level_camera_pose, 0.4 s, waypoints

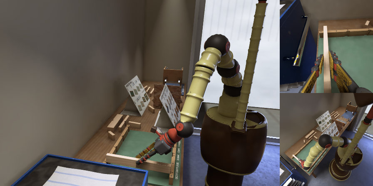R 16 607 839, -68 72 17, 24 0 97, 18. Base. Camera 1506, 1 30 95, 100 -2 0
R504652460432572517524500597018 B500500500

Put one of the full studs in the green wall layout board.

R503653459433573517524500597008
